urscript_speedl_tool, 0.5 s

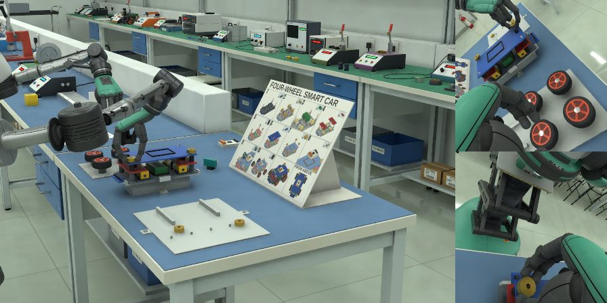R -261 470 1640, 0 100 0, -100 0 3, 19, tips 15 29 124, 24 64 126, 7 64 126, -10 40 66, -21 39 59. L -394 446 1998, 0 100 0, -45 0 89, 31, tips 15 -23 124, 24 -70 125, 6 -70 125, -10 -40 66, -22 -39 60. Base. Camera 583, 0 27 96, 100 1 0

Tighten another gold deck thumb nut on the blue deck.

speedl(in_tool([-0.001, 0.001, 0.001, 0.01, 0.01, 1.86]), a=5) # right
rq_move(252) # right
set_thumb([0.003, 0.025, -0.008]) # right
set_index([-0.002, -0.014, -0.004]) # right
set_middle([-0.002, -0.012, -0.005]) # right
set_ring([0.000, 0.000, -0.010]) # right
set_little([0.002, 0.003, -0.008]) # right
speedl(in_tool([0.000, 0.000, 0.000, 0.00, 0.00, 0.00]), a=5) # left
rq_move(172) # left
set_thumb([0.000, 0.000, 0.000]) # left
set_index([0.000, 0.000, 0.000]) # left
set_middle([0.000, 0.000, 0.000]) # left
set_ring([0.000, 0.000, 0.000]) # left
set_little([0.000, 0.000, 0.000]) # left
set_base([0.000, 0.000, 0.000])
